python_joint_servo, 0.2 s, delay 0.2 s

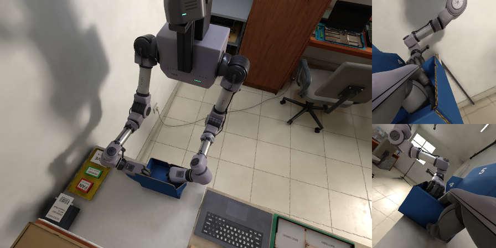R joints 23 1 77 66 -97 -82, 499 -75 848, -3 46 -89, -4 89 46, 15, tips 16 33 123, 22 63 125, 5 64 125, -12 65 121, -33 70 109. L joints 8 -6 98 49 -92 -72, 451 58 834, 6 -33 -94, -16 93 -34, 0, tips 21 -45 81, 21 -50 125, 5 -44 74, -11 -40 66, -27 -37 60. Torso joints 488. Base. Camera 769 242 1921, -51 -18 -84, -35 94 1
right.servo_j([0.405, 0.016, 1.338, 1.155, -1.692, -1.432])
right.gripper.move(0.015)
right.move_thumb(0.016, 0.033, 0.123)
right.move_index(0.022, 0.063, 0.125)
right.move_middle(0.005, 0.064, 0.125)
right.move_ring(-0.012, 0.065, 0.121)
right.move_little(-0.033, 0.070, 0.109)
left.servo_j([0.145, -0.110, 1.704, 0.859, -1.600, -1.255])
left.gripper.move(0.000)
left.move_thumb(0.021, -0.045, 0.081)
left.move_index(0.021, -0.050, 0.125)
left.move_middle(0.005, -0.044, 0.074)
left.move_ring(-0.011, -0.040, 0.066)
left.move_little(-0.027, -0.037, 0.060)
torso.move(0.488)
base.move(0.000, 0.000, 0.000)

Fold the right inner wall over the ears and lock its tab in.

right.servo_j([0.392, -0.102, 1.443, 0.817, -1.753, -1.373])
right.gripper.move(0.014)
right.move_thumb(0.016, 0.034, 0.123)
right.move_little(-0.033, 0.069, 0.109)
left.servo_j([0.138, -0.110, 1.699, 0.851, -1.598, -1.263])
left.move_index(0.021, -0.050, 0.124)
left.move_middle(0.005, -0.043, 0.074)
